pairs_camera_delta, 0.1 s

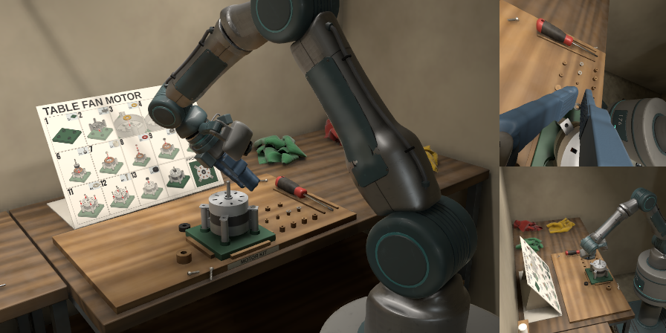R 3 35 1234, 65 65 39, 50 2 -86, 10. Base. Camera 579, -2 -94 -35

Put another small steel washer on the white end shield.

position x=-14 y=-4 z=-4 rotation rx=-4.2 ry=-14.8 rz=-2.9 grip=-3 | base forward=+0 left=+0 turn_left=+0.0
